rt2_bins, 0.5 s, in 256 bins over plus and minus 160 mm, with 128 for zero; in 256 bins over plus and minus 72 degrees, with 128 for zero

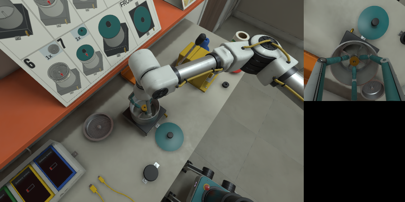R 659 -122 105, -1 0 -100, 13 99 0, 40, tips 0 -26 200, 23 13 199, -23 13 199. Camera 508 110 725, 20 -40 -89, -84 -53 5

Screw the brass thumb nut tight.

0 129 128 128 128 128 234 198 128 128 128 128 128 128 128 128 128
